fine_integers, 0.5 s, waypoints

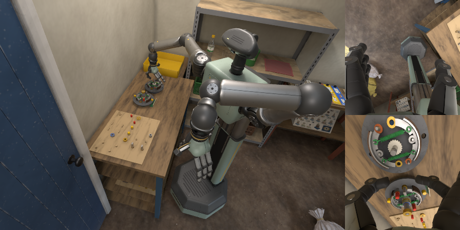R 133 -758 131, 0 3 -100, -52 85 2, 45, tips 0 -32 129, 23 103 129, 0 30 131, -23 102 129. L 493 265 508, 0 0 -100, 0 -100 0, 126, tips 0 76 145, 23 -74 147, 0 -74 147, -23 -74 147. Base. Camera 809 546 1135, -42 -58 -70, -85 52 8
13311,-75826,13054,-8472,30194,396,4467,0,-3217,12866,2303,10287,12877,0,3019,13076,-2303,10232,12917,49330,26528,50816,-31407,-2,35,12610,0,7573,14487,2303,-7404,14655,0,-7404,14655,-2303,-7404,14655,0,0,0

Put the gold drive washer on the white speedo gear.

26168,-62619,13803,-6624,30681,417,4501,0,-3242,12872,2303,10307,12891,0,3037,13072,-2303,10239,12909,49397,26491,50801,-31421,-2,57,12610,0,7573,14486,2303,-7404,14655,0,-7404,14655,-2303,-7404,14655,-3,2,-3
